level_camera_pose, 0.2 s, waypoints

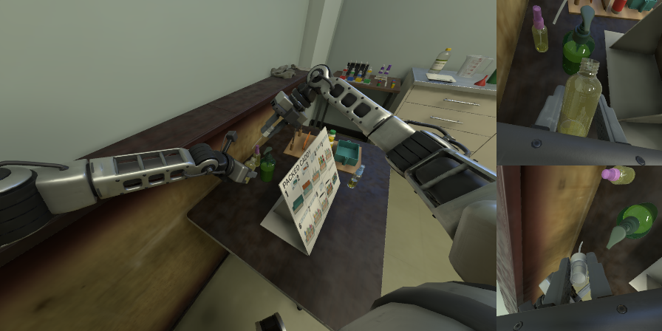R 65 285 498, -64 77 1, 77 63 7, 21. L 0 390 414, 52 68 52, 72 -3 -69, 38. Base. Head -19 41. Camera 527, 0 66 75, 100 0 0
R516571374436577501577563507021 L500598353552568552572497431038 B500500500 E500500

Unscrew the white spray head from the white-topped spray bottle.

R518577378436577503577564498000 L504603357547569556578498438000
